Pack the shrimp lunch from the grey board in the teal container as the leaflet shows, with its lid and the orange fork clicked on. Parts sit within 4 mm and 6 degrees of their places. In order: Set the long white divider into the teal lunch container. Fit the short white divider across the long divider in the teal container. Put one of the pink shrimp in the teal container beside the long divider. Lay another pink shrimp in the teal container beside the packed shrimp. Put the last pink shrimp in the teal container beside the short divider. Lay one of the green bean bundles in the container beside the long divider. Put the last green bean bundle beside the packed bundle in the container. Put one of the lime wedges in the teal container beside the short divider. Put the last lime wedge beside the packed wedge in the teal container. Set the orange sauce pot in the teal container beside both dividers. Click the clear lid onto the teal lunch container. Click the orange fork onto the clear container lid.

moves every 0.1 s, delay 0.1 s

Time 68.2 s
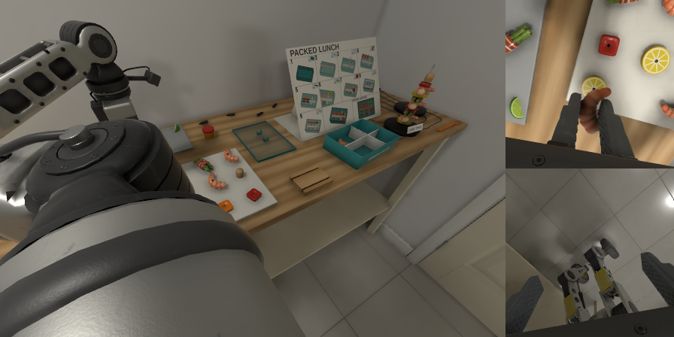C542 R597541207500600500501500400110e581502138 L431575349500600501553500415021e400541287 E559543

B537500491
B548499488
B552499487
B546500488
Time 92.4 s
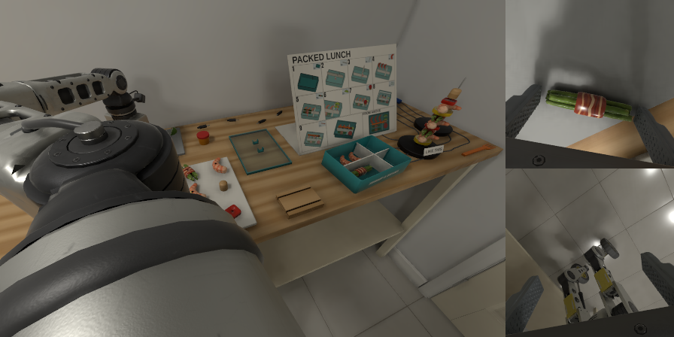C542 R597541207500600500501500400110e581502138 L410601380500600500593500463104e405534309 E559543

hold
L500500500500500500497
L500500500
L500500500500500500497
hold
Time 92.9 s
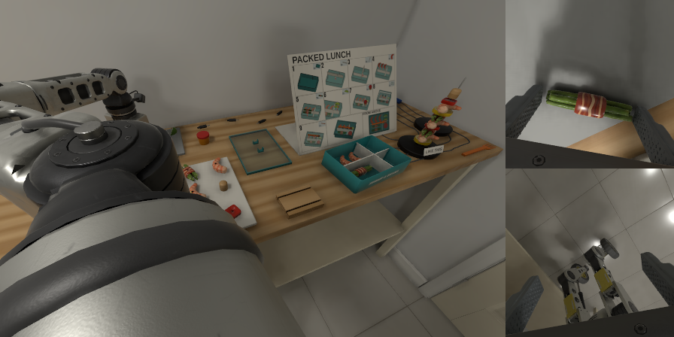C542 R597541207500600500501500400110e581502138 L410601380500600500593500463098e405534309 E559543

L500500500500500500497
hold
L500500500500500500497
hold
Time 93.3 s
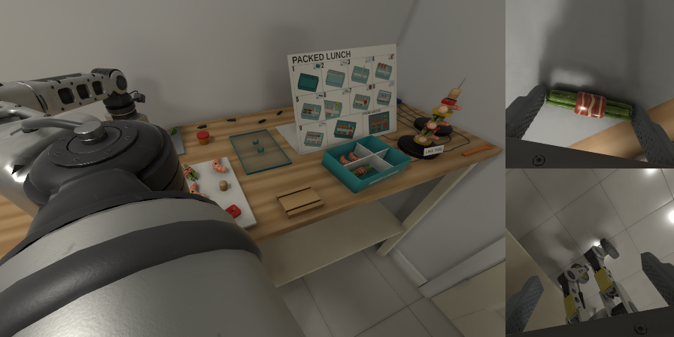C542 R597541207500600500501500400110e581502138 L410601380500600500593500463093e405534309 E559543

L500498500500500500497
L500487500
L503475499
L518468497500497500500e499491497
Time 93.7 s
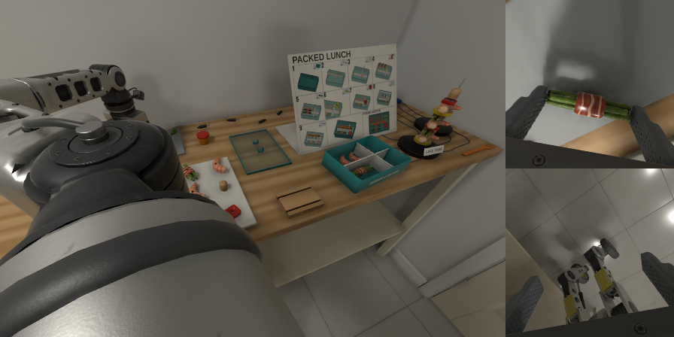C542 R597541207500600500501500400110e581502138 L410597380500600500593500463092e405533308 E559543

L535468494500495500500e499493497
L551479491500493500500
L560492489500491500500
L564499488499491500500
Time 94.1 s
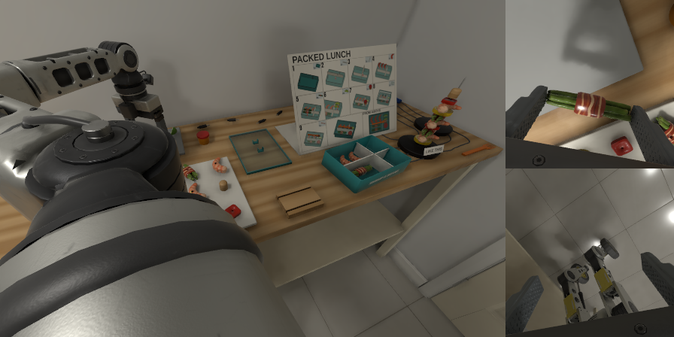C542 R597541207500600500501500400110e581502138 L431586376500600501596501472092e405529308 E559543

L565500488499491499500
L565500488500491499500e512503523
L565500489500491500500e515504527
L565500489500490500500e519504531
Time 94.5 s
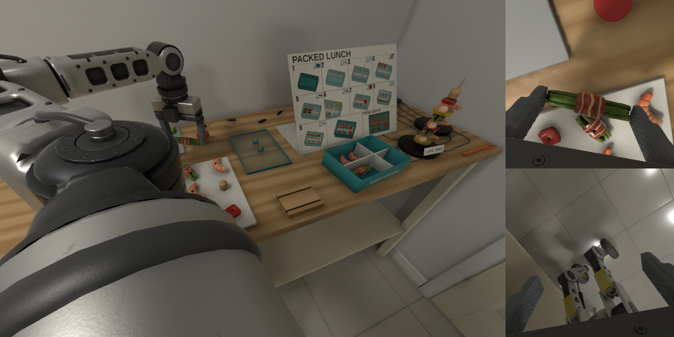C542 R597541207500600500501500400110e581502138 L455586372500600500599501483092e408529315 E559543

L565501488500490499500
L565500488500491499500
L564500489500491499500
L564500489500490500500
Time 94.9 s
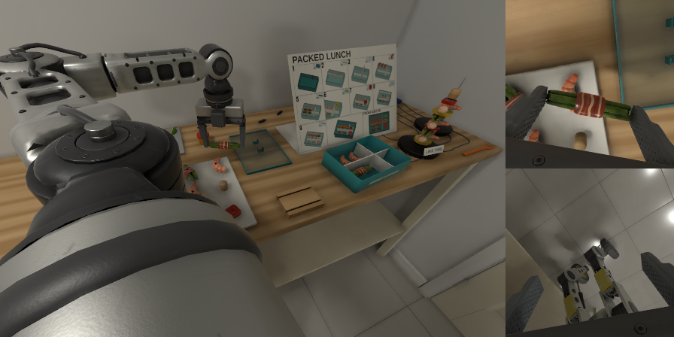C542 R597541207500600500501500400110e581502138 L486586366500600500600500499092e422530333 E559543

L565500488500490500500
L565500488500491499500
L564500489500491499500
L564500489500491500500
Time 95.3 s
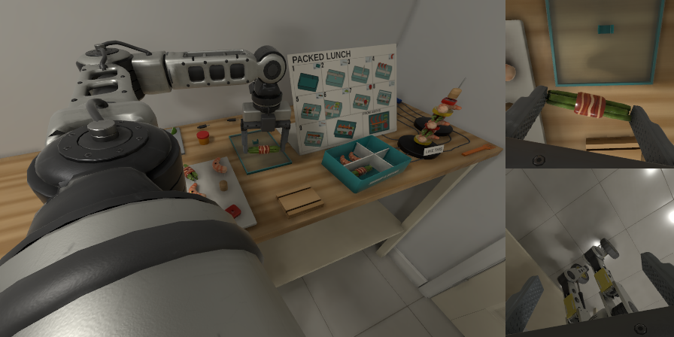C542 R597541207500600500501500400110e581502138 L514587361500600500599500513092e444533347 E559543

L565500488500491500500
L565500488500491499500
L564500488500491499500e562500508
L564500488500491499500
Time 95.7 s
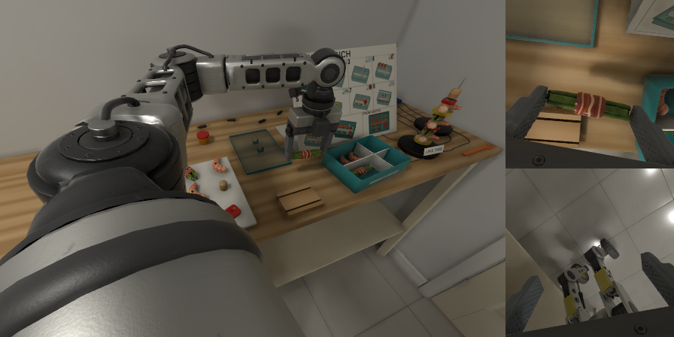C542 R597541207500600500501500400110e581502138 L539587356499600500597501524092e464535353 E559543

L565498489501491499500
L564499489500491500500
L562500489500491500500
L551500491500493499500
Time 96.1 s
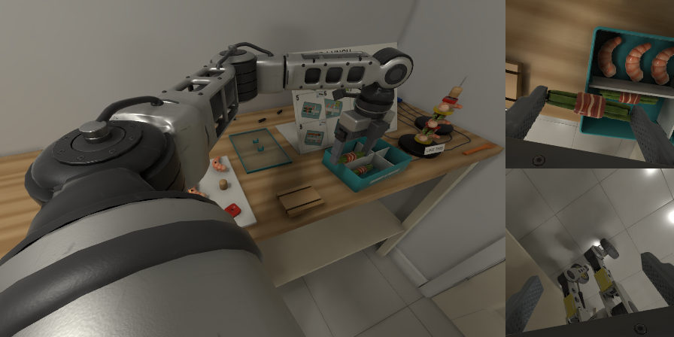C542 R597540207500600500501500400110e581501138 L566585351499600500593501538092e491534351 E559543

L538500493501495499500
L523500497501497499500
L513500498
L505500500500499499500
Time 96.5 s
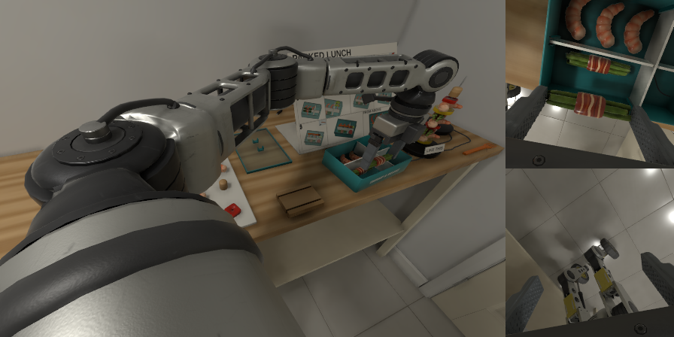C542 R597540207500600500501500400110e581501138 L581586349499600500590501544092e510534344 E559543

hold
hold
L500500500
Re501495499 L500501500e500496500
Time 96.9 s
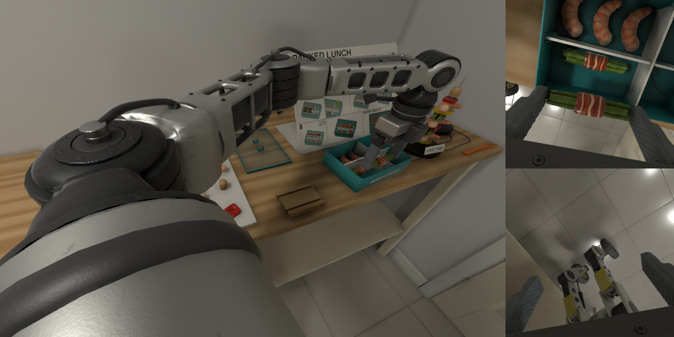C542 R597540207500600500501500400110e581501138 L582586349500600500589500545092e510534344 E559543

L499506502
L497514504
L497523504
L499526502
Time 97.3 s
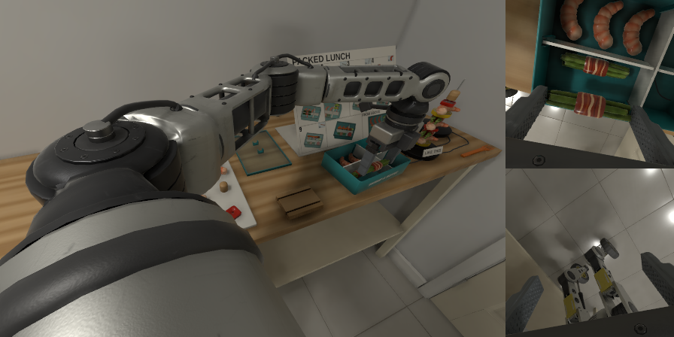C542 R597542207500600500501500400110e581502138 L581592350500600500589500545092e509536344 E559543

L500527500
L500524500
L500517500
L500510500
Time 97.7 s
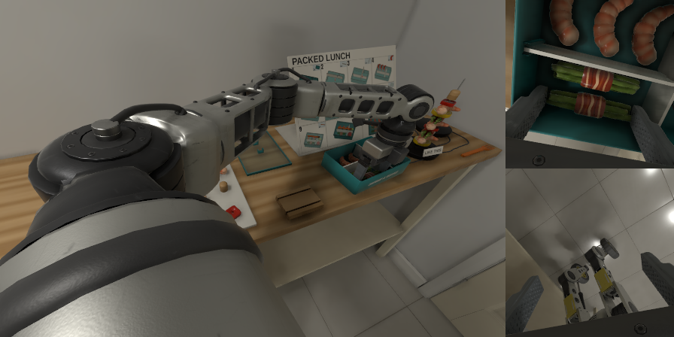C542 R597542207500600500501500400110e581502138 L581603350500600500590500545092e509542343 E559543

hold
L500502500
hold
hold
L500500500
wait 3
L500500500500500500503
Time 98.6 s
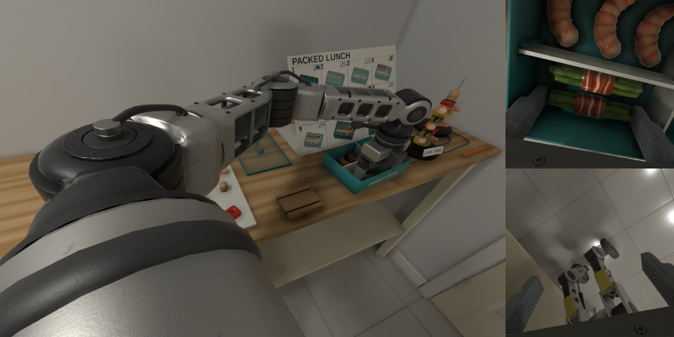C542 R597542207500600500501500400110e581502138 L581604350500600500590500545092e509543343 E559543

hold
L500498500
L500492500
L501482500
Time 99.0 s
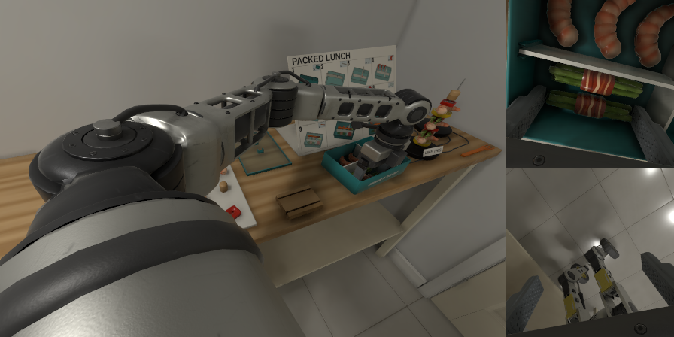C542 R597542207500600500501500400110e581502138 L581604350500600500590500544095e509543343 E559543

L501470500
L492464500500502500500
L473467502500505499500
L454476504500508499500
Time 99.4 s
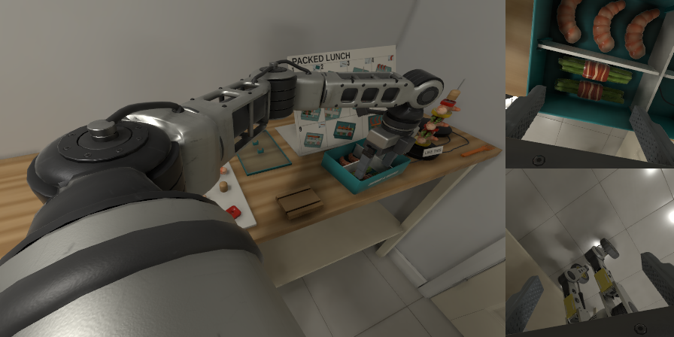C542 R597542207500600500501500400110e581502138 L580592350500600500590500544095e508538345 E559543

L442488505500511499500e442495519
L437497505500512499500e434495515
L434502505500512499500
L433502505500512500500
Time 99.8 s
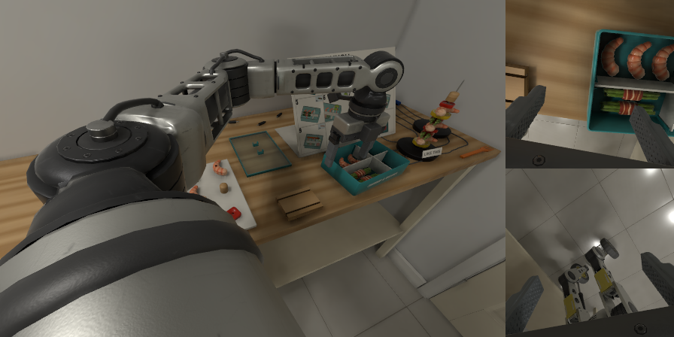C542 R597543207500600500501500400110e581503138 L557586352503600501595497530095e484536352 E559543

L434501505500513499500
L435501505500513499500
L434501505500512499500
L435501505499512499500
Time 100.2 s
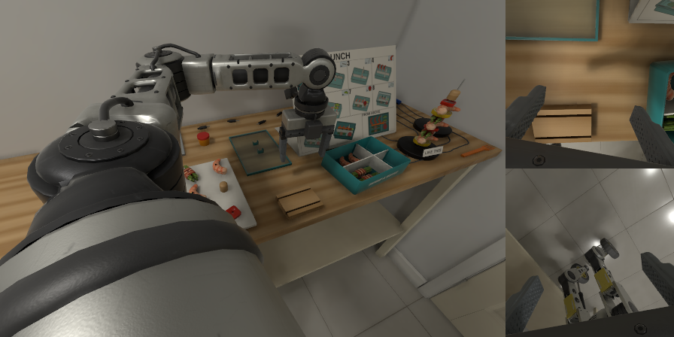C542 R597542207500600500501500400110e581502138 L529586354505600501599495512095e454534351 E559543

L435501505499512499500
L435501504500512499500
L435500505500512499500e448493458
L435500505500512500500e454496455
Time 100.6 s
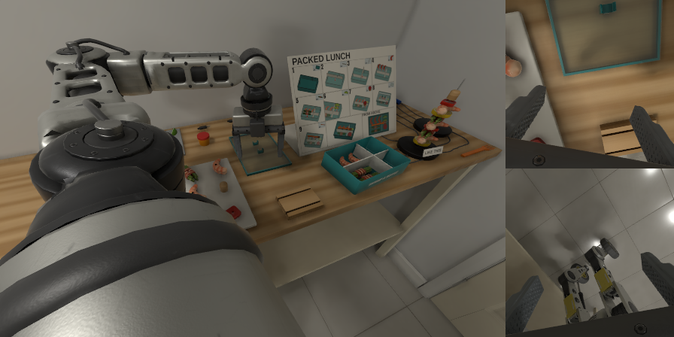C542 R597542207500600500501500400110e581502138 L497586356507600500599493492095e422529333 E559543

L435501505499512500500e461495454
L435501505499512499500e467494453
L435500505500512499500e473497454
L435500505500513499500e479499458
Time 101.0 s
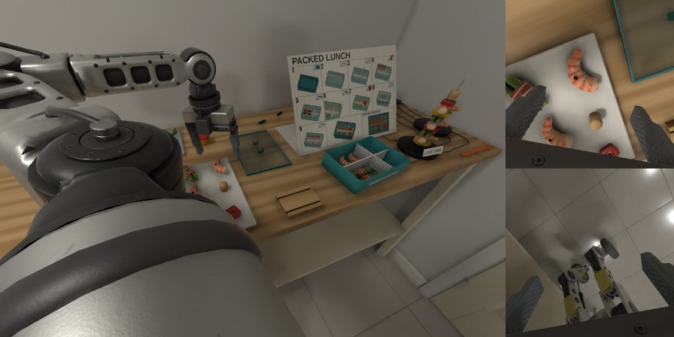C542 R597542207500600500501500400110e581502138 L473586358509600498597491477095e410527317 E559543

L435500505499513499500e484500463
L435501505499512499500e489502470
L435501504499512499500e492503475
L435500504499513500500e495501482
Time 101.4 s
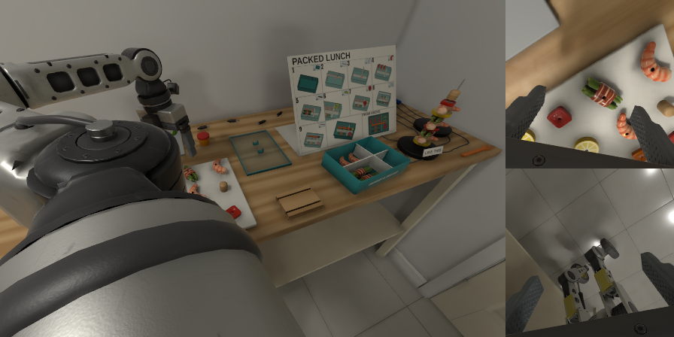C542 R597542207500600500501500400110e581502138 L441586361511599495590488458095e402528298 E559543

L435500505500513500500e497500488
L435500505500513500500e498503493
L435501505499512499500
L436502505499512499500
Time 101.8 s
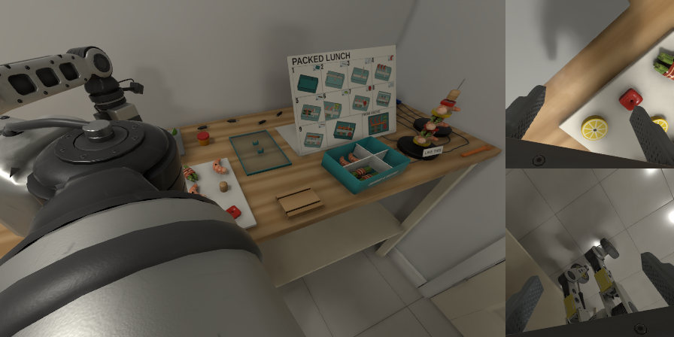C542 R597542207500600500501500400110e581503138 L417587362511599493582487444095e401529295 E559543

L437504506499513500500
L444508505500511500500
L462517504500508500500
L479521503500505501500
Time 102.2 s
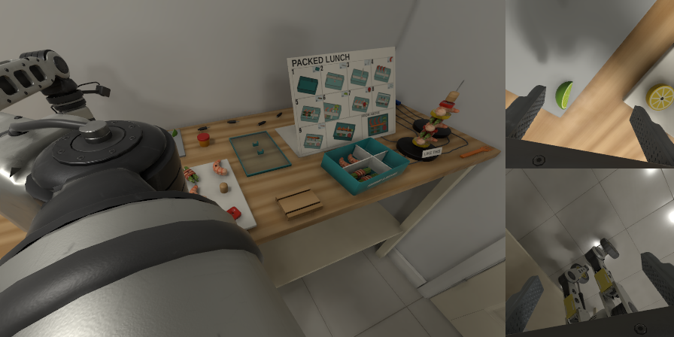C542 R597543207500600500501500400110e581503138 L388590364512599489570484430095e402532302 E559543

L492516503
L498509502
L500504501
hold
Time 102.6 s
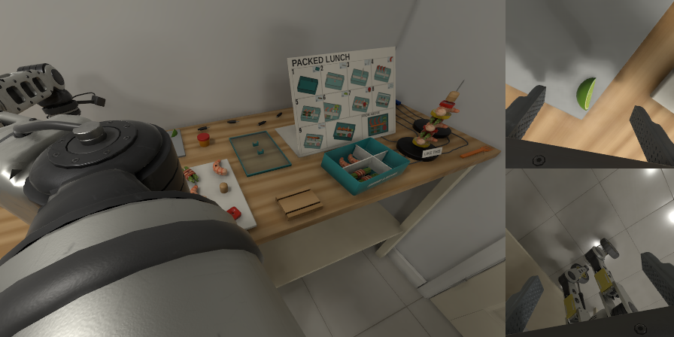C542 R597543207500600500501500400110e581503138 L384596364511599488568484428095e403534303 E559543

hold
hold
L500500500500500500460
L500500500500500500460
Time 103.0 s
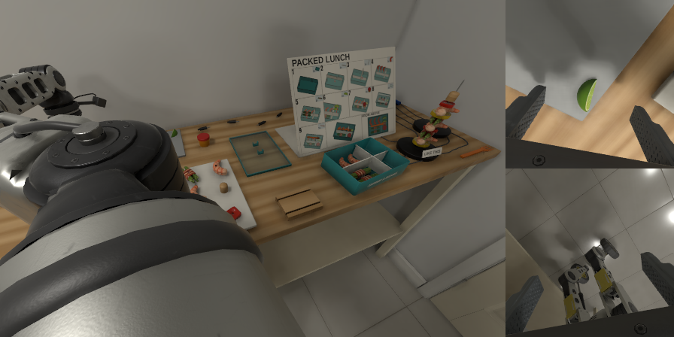C542 R597543207500600500501500400110e581503138 L384597365511599489568484428092e403534303 E559543

L500500500500500500460
L500500500500500500470
hold
hold
